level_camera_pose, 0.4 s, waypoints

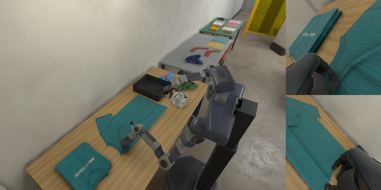R 221 964 1125, 0 100 0, -94 0 34, 20, tips 15 22 124, 15 71 125, 6 43 75, -10 40 66, -21 39 60. L -150 1170 730, -2 100 -1, 94 2 35, 0, tips 16 -41 122, 17 -54 123, 6 -45 63, -10 -43 56, -22 -42 51. Base. Camera 1987, 0 64 77, 100 0 0
R555741531500600500406500534020t500500500i500500500m500500500r500500500l500500500 L463793433498600499594502535000t500500500i500500500m500500500r500500500l500500500 B500500500

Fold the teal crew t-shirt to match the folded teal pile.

Ri499499500r500499499l500500499 L464791431499600499594501535000t504467482i506531481r499500500l501500500
